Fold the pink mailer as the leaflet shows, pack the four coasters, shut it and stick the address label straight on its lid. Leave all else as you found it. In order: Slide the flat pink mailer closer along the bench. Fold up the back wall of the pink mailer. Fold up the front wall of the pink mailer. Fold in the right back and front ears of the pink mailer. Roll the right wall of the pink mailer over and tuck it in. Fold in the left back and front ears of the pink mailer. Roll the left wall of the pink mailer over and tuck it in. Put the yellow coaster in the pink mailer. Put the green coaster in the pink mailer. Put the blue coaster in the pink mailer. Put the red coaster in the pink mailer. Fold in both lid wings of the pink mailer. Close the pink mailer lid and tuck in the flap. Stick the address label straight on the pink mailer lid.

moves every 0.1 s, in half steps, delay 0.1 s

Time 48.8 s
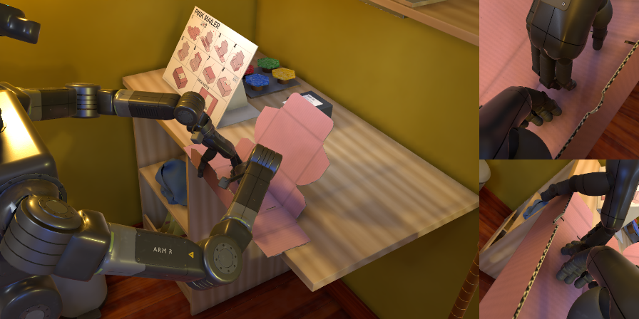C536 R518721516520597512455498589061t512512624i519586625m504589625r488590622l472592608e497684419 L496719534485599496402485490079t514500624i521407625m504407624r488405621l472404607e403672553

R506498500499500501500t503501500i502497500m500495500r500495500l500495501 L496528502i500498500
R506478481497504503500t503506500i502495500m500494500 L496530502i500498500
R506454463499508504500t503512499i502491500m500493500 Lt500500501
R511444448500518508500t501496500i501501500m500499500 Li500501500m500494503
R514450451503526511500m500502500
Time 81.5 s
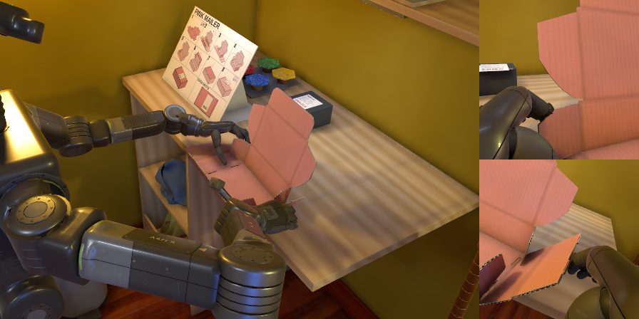C536 R526708471498592540582479553096t515488623i521606624m504607625r487607621l472603603e512638367 L511718564561563451421543456061t535510622i521441626m505427626r488394622l472396602e395695541

hold
hold
hold
L497510492505502494500
L494504489509502487500
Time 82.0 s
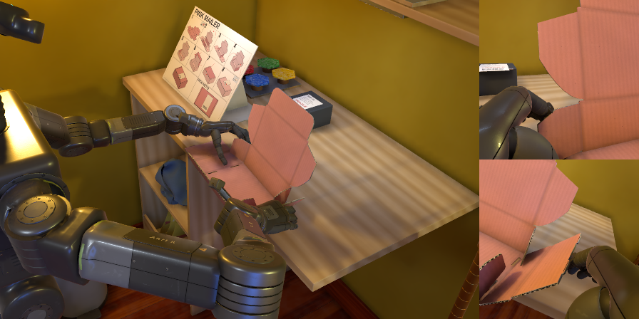C536 R526708471498592540582479553096t515488623i521606624m504607625r487607621l472603603e512638367 L511718564561563451421543456063t535510622i521438627m505427626r488394622l472396602e395695541

L489500488514500478500
L486500485518500473500
L487504488517500475500
L492512491
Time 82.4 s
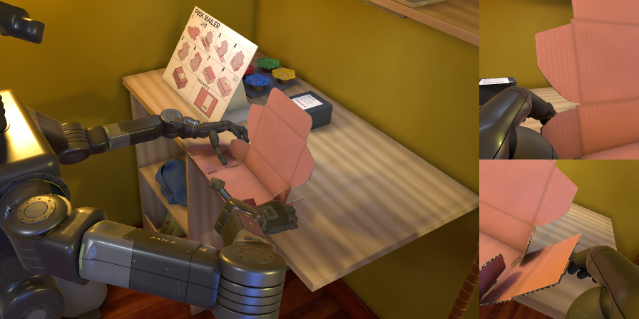C536 R526708471498592540582479553096t515488623i521606624m504607625r487607621l472603603e512638366 L510716563568558455427555460062t535510622i521438627m505427626r488394622l472396602e393698538

L495518493507500493500
L498520493
hold
hold
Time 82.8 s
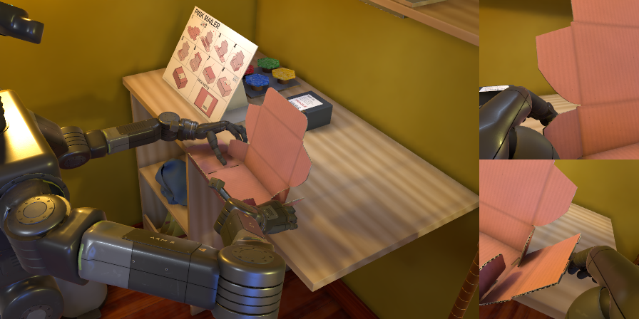C536 R526708471498592540582479553096t515488623i521606624m504607625r487607621l472603603e512638367 L509716563570556456429559461061t537508623i521437627m505427626r488394622l472396602e393700536

hold
L500520492i500506498
Li499517494
Li499515495
Li500509497
Lt488511498i500499500
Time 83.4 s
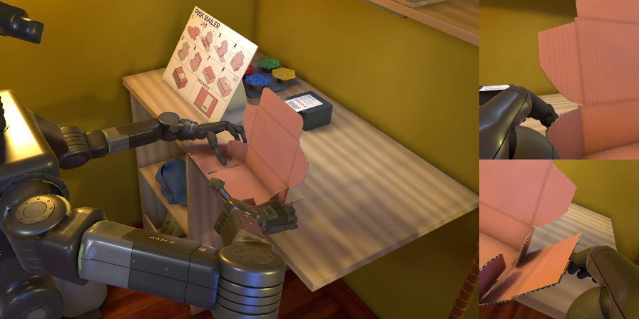C536 R526708471498592540582479553096t515488623i521606624m504607625r487607621l472603603e512638367 L509716563570556456429559461055t538508623i521447624m505427626r488394622l472396602e393700536

Lt488512497i500497501
Lt488513497i500497501
hold
hold
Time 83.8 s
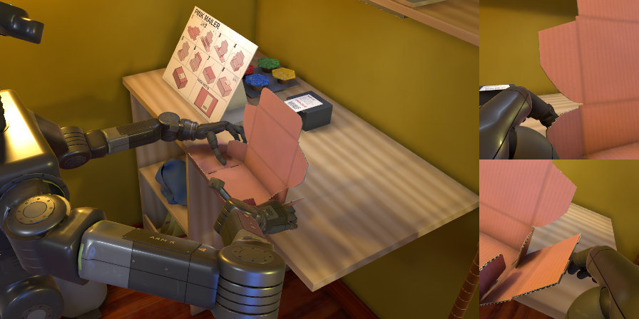C536 R526708471498592540582479553096t515488623i521606624m504607625r487607621l472603603e512638367 L509716563571556456429559461057t538508622i521445625m505427626r488394622l472396602e393700536

Ri501499500
Lt500500499i500492500
Lt501500500i499492500
Ri500501500 Lt499501500i498492500
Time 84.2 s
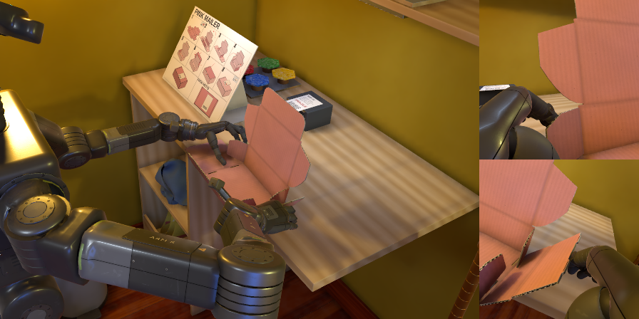C536 R526708471498592540582479553096t515488623i521605624m504607625r487607621l472603603e512638367 L509717563570556456429559461057t540507622i521443625m505427626r488394622l472396602e393700536

Li497492499
Li498492499
Li500492499
Li504492498
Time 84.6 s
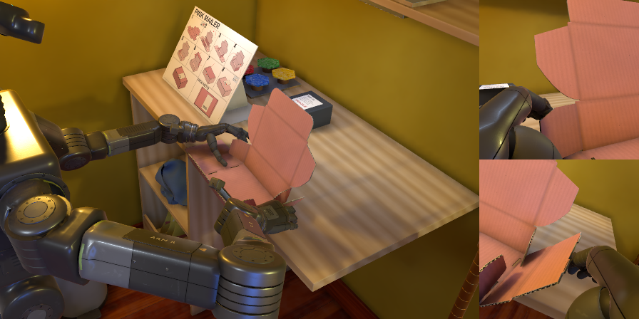C536 R526708471498592540582479553096t515488623i521606624m504607625r487607621l472603603e512638366 L509718563570556456429559461059t544503622i518431624m505427626r488394622l472396602e394701535

Li506493498
Li506493499
Li505497501
Li501505502
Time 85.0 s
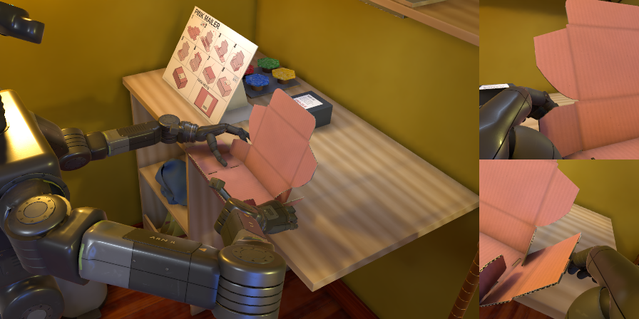C536 R526708471498592540582479553096t515488623i521606624m504607625r487607621l472603603e512638366 L509718563571556456429559461064t544503621i524421622m505427626r488394622l472396602e394701535

Li496507502
Li494507502
Li494508501
Ri499500500 L500506494504502498500i495509500
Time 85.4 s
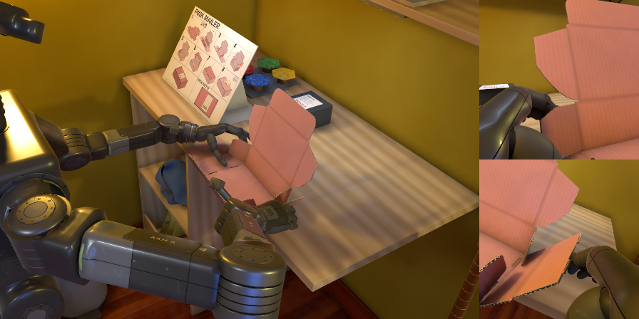C536 R526708471498592540582479553096t515488623i521606624m504607625r487607621l472603603e512638366 L509718563571556456429559461062t544504621i522426625m505427626r488394622l472396602e394701535

L502506491511508499500
L505508488517514499500
L506508487520518499500
Ri501500500 L505510488518518498500
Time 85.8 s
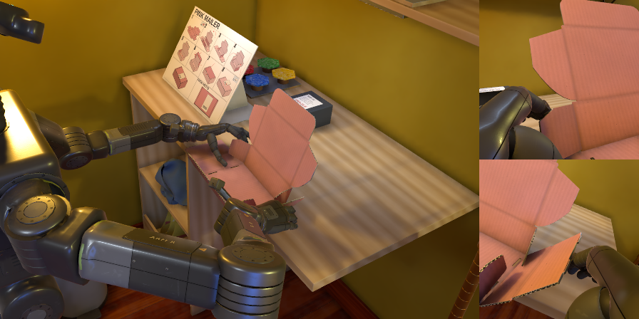C536 R526708471498592540582479553096t515488623i520606624m504607625r487607621l472603603e512638367 L510718562569557456428561467057t545502621i517434625m505427626r488394622l472396602e395700536

L504516490i505492499
L502518491508504500500
L500518492i505492499
Li506493498
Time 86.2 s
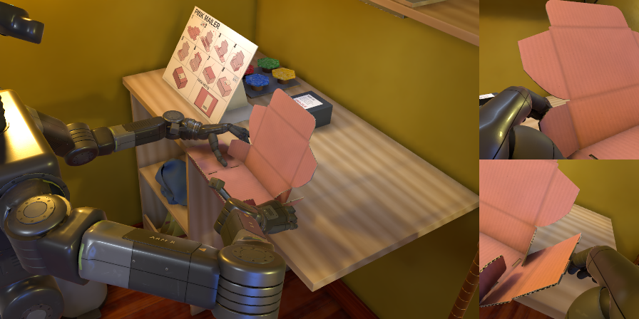C536 R526708471498592540582479553096t515488623i521605625m504607625r487607621l472603603e512638367 L510718562566560454426563477056t549499621i520429624m505427626r488394622l472396602e399698537

Li506493499
Ri500502499 Li504494500
Li496506502
Li496507502
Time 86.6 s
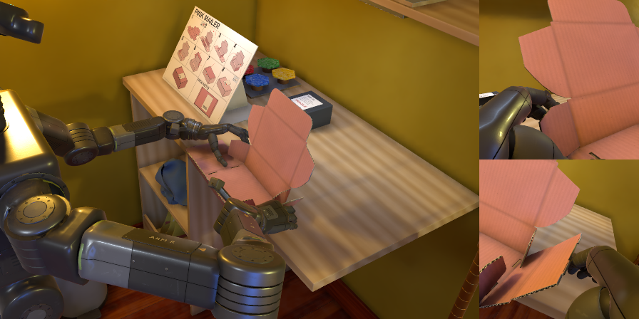C536 R526708471498592540582479553096t515488623i521604625m504607625r487607621l472603603e512638366 L510718561565560454426563477059t549498621i526421623m505427626r488394622l472396602e398698537

Ri500502499 Li496507502
Li498508501
Li499508501
Li501508501
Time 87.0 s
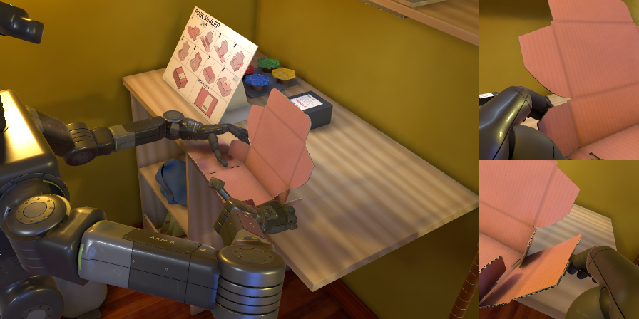C536 R526708471498592540582479553096t515488623i521602625m504607625r487607621l472603603e512638366 L510718561565560454426563477056t549498621i520428626m505427626r488394622l472396602e398698537

Li503508500
Li503508500
hold
Ri500506498
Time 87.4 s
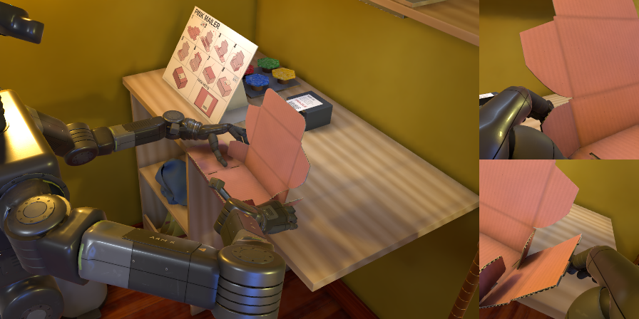C536 R526708471498592540582479553096t515488623i521601626m504607625r487607621l472603603e512638367 L510718561565560454426563477052t549499621i523436627m505427626r488394622l472396602e398698537

hold
Ri501506498
Ri501504498
hold
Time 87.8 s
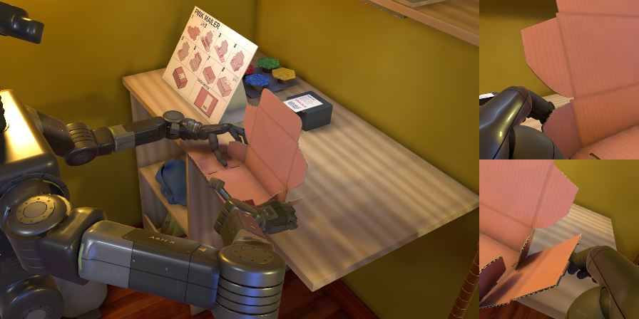C536 R526708471498592540582479553096t515488623i521607624m504607625r487607621l472603603e512638367 L510718561566560454426563477052t549499621i524437627m505427626r488394622l472396602e398698537

hold
Ri500501499
Ri500501500 L498516493508500491500
L495516493512500487500
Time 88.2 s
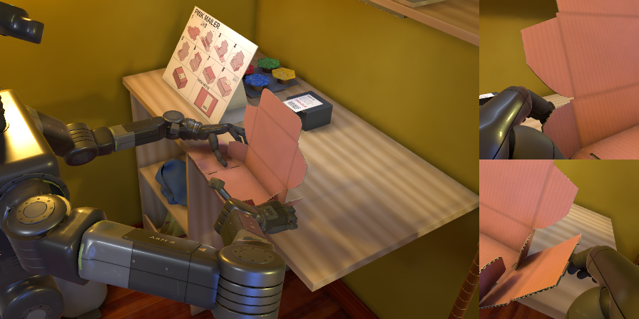C536 R526708471498592540582479553096t515488623i521604625m504607625r487607621l472603603e512638367 L510718561566560454426563477052t549499621i524437627m505427626r488394622l472396602e398698537

L495518493512500487500
L497522492
L498524493505500497500
hold
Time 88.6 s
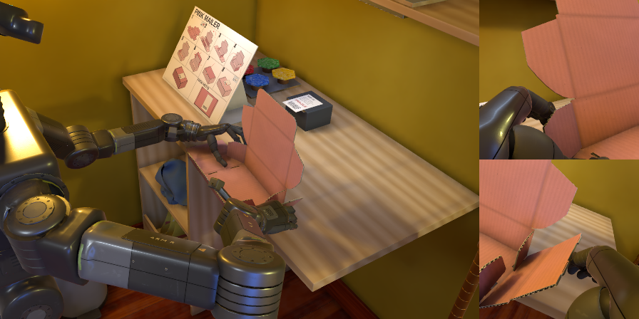C536 R526708471498592540582479553096t515488623i521606624m504607625r487607621l472603603e512638367 L510718562569557456430568479049t551497620i524438627m505427626r488394622l472396602e399699535

L501522493
Li499504499
Li498505499
hold
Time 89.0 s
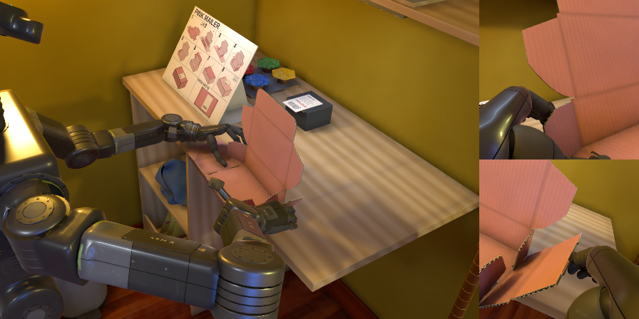C536 R526708471498592540582479553096t515488623i521606624m504607625r487607621l472603603e512638367 L510718562569557456430568479048t552496620i523438627m505427626r488394622l472396602e399699535

Li499505499
L501522493i499505499
R496496504500500497500 L501524493
R480480517502500489500
R462468531503502479500e509504529
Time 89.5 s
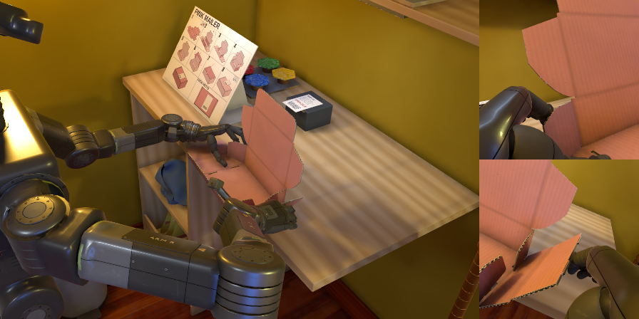C536 R526708471499592540582478553096t515488623i521606624m504607625r487607621l472603603e512638367 L510719562569557456430568479046t553496620i521442627m505427626r488394622l472396602e399699535

R454466542504506474500e514504550
R455474548501510474500e517506574 L502524491
R461484556499516480500i500499500e518508594
R464492562498520485500e514510614
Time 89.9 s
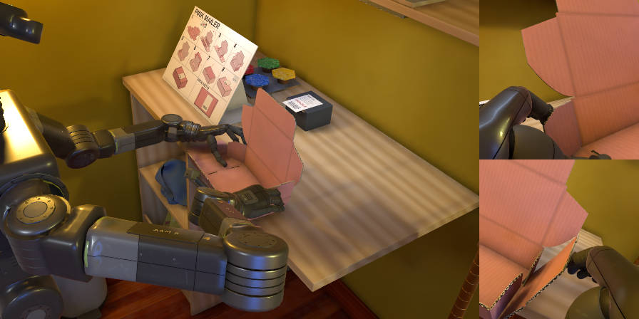C536 R518702479515590541579464549096t515488623i521606624m504607625r487607621l472603603e514639375 L510719562569557456430568479046t553495620i521442626m505427626r488394622l472396602e399698535

R471500560496524486500 L501524490
R478502555496526486500
R487502547497526489500
R498504541497520492500 L502524491
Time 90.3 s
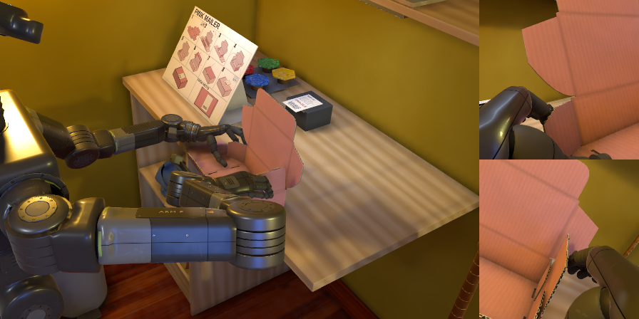C536 R513701490531588535583457535096t515488623i521605624m504607625r487607621l472603603e515642401 L510719562569557455430568479045t553495620i521442626m505427626r488394622l472396602e399699535

R513504533496510496500
R521504527494498498500i501501500
R524504524490488502500
R518504524486480504500i502499500e500478500 L501524493
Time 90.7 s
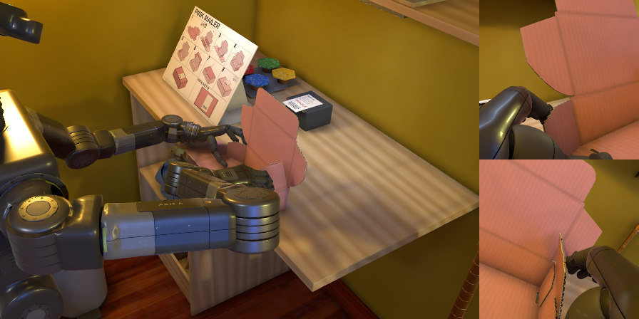C536 R515702495534588532583456533096t515488623i520605624m504607625r487607621l472603603e514644407 L510719562569557455430568478044t554494619i521443626m505427626r488394622l472396602e400699535

R510508525479474505500i503498500e499470504
R504512525473472506500i503498500e499464507
R498516523466474505500i503497501 L501524493
R497516521463480502500t501501500i503494502
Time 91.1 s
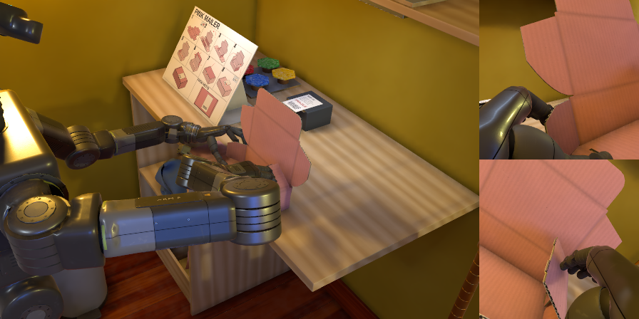C536 R517704499527593524578464551096t514487623i520603624m504607625r487607621l472603603e514639407 L510719562569557456430568478043t554493619i521443626m505427626r488394622l472396602e400699535

R497520519459486501500i503493503
R498522514460492499500i503492503 L500526494
R498518509473494500500t501502501i503495502
R499512504
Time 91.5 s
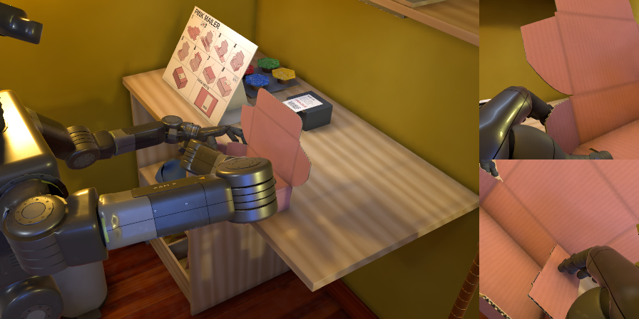C536 R516706501527596503574477564096t515487622i520600626m504607625r487607621l472603603e512634415 L510719562569557456430568478043t555492619i521442626m505427626r488394622l472396602e400699535

Ri503497500 L501524493
Rt501503500i503498500
Rt501504501i504499500 L501526493
Rt501504501
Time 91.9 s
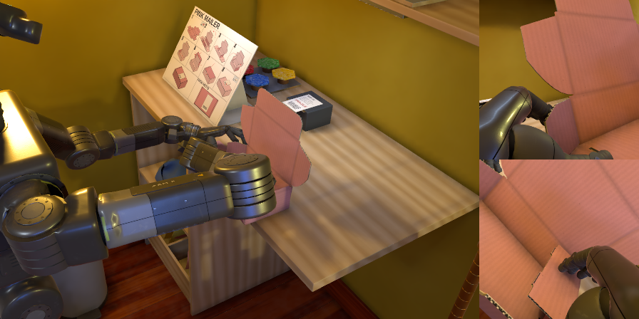C536 R516706501527596501573478564096t515487622i520600625m504607625r487607621l472603603e511633417 L510719562569557456430568478043t555492619i521442626m505427626r488394622l472396602e400699535

Rt500508503i502494501m500495500r500495500l500496502
R504510501499494501500t500507502i501495500m500494500r500494500
R507508501499492501500m500494500r500494500l500496502
R510508501499490501500t501506502m500494501r500495500
R510508501499490501500t500512503i501496501m500497501r500493500l500499501 L501526493
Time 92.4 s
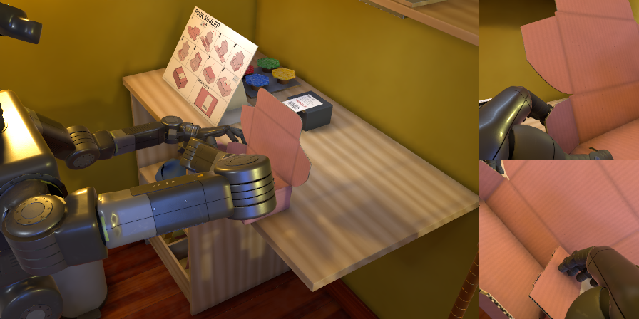C536 R516707501528596502572478566096t515487622i520599625m504603625r488601621l472597606e512633416 L510720562569557456430568478042t555492619i521442627m505427626r488394622l472396602e400699534

R511508499500490500500t500529505i500488502m501494501
R511508499500490500500t501544503i500480502m501489501 L502526494
R511508499500490500500t502547500i500477502m501488501
R510506501499492501500t504536497i500480500m500490500e502498491
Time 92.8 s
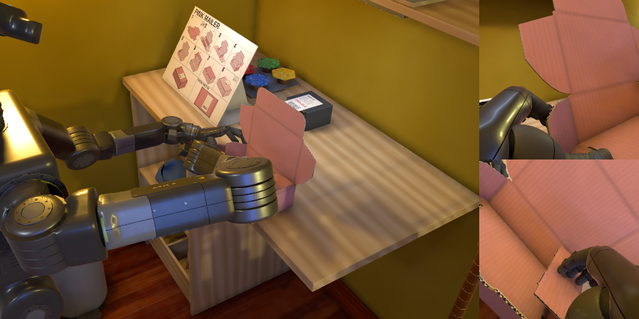C536 R518707501528596504567477570079t513502626i521594626m504598625r488594621l472595607e512633414 L510720561570557456430568478040t555490619i521443626m505427626r488394622l472396602e400699534

R509506502499492501500t504523497i500487500m500494500r500497500l500497501e502496491
R507506504499492501500t503511499i500492500m500498500e500494497 L498526493
R506506502t502501499i500497500r500495500l500496502 L498528493
Rt502496499i501500499m500503500
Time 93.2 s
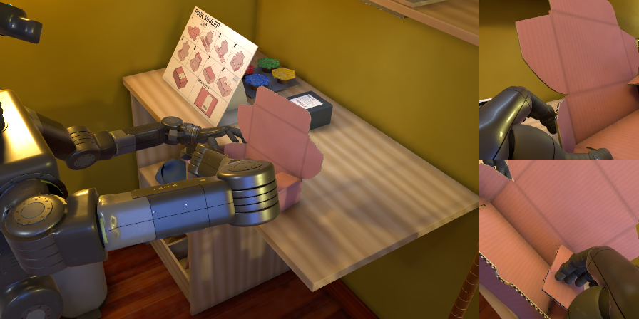C536 R519707501529596507563476574056t513516626i520585627m504589626r488592621l472593608e513633412 L510720562570557456431568478039t555490619i521444626m505427626r488394622l472396602e400699534

Rt502496499m500501500r500496500l500496501
Rt501497499i501499499m500498499r500494500l500494501
Rt500490500i501510500m500504500r500509500l500503499
Rt500491499i501507500m500501500r500505500
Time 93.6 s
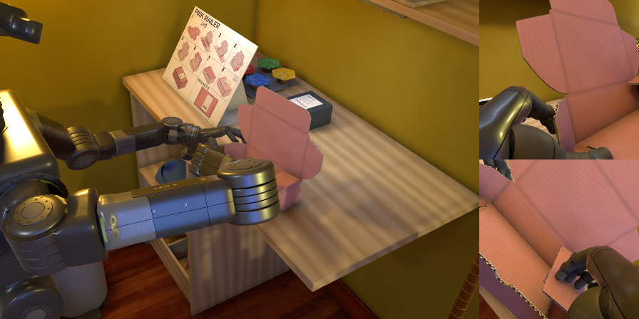C536 R519707502528596507563476574061t515512625i520584625m504591625r488586621l473587609e513633412 L510720562570557456430568477039t555489619i521444626m505427626r488394622l472396602e400699534

Rt500488499i501513499m500506500r500510500l500509497
Rt500492499i500508499m500505500l500506498
Ri500504500m500505500
Rm500503500
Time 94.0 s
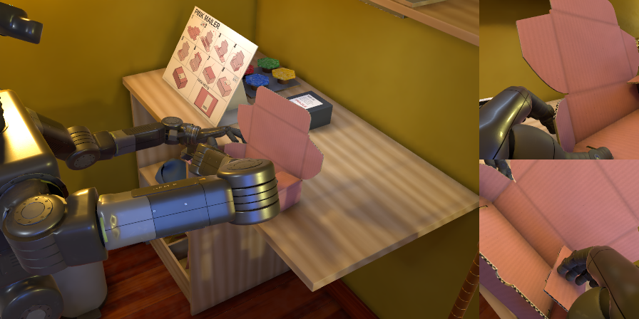C536 R519707502528596507562476574082t515499624i521597625m504595625r488596622l472596607e513633412 L510720562570557456430568477039t555489619i521444626m505427626r488394622l472396602e400699534

Rr500502500l500502499
Ri500499500m500514498r499512498l499508496
Rm500518497r498517495l498505497
Rm500518496r498517494l497505497
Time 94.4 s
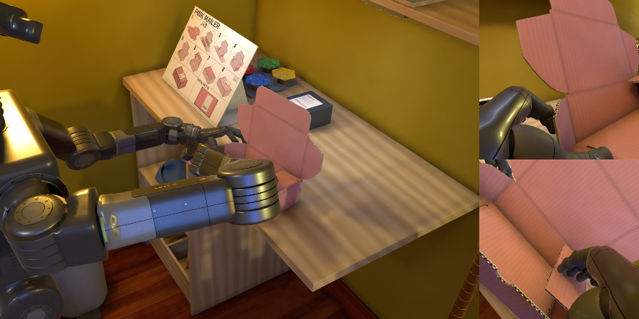C536 R519707502528596507563477574090t515497624i521598625m504606624r487605621l472600605e513633412 L510720562570557456430568478039t556489619i521444626m505427626r488394622l472396602e400699534

Rm500517494r498517493l496506496
Rm500516493r498515492l496510494
Rm500512495r499512493l497510493
Rm500508497r499509495l497508493
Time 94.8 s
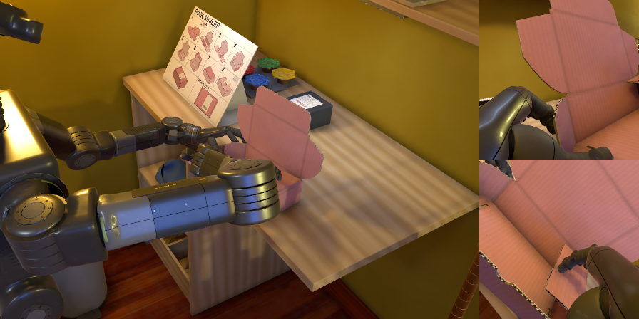C536 R519707502528596507563477574096t515497624i521598625m504628617r484627611l467610599e513633412 L510720562570557456430568478039t556489619i521444626m505427626r488394622l472396602e400699534

Rm500505498r500506497
Rm500505498r500505497l499505496
Rm500505498r500505497l499505496
Rm500504498l499505496
